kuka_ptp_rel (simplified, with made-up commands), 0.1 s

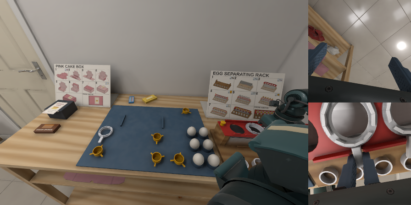R joints 98 133 -98 108 -95 90 11, 123 -608 103, 0 1 -100, -57 -82 -1, 13. L joints 46 103 -39 114 101 -93 15, 314 474 207, 0 0 -100, 0 100 0, 110. Torso joints 388. Base. Head -31 35. Camera 105 -45 512, 70 -41 -58, -51 -86 0

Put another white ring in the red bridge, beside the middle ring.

R: PTP_REL {A1 -0.08, A2 -0.39, A3 -0.17, A4 -0.32, A5 0.03, A6 0.17, A7 0.06}
R: GRIP(22.8)
L: PTP_REL {A1 0.00, A2 -0.05, A3 0.06, A4 0.00, A5 -0.02, A6 -0.07, A7 0.05}
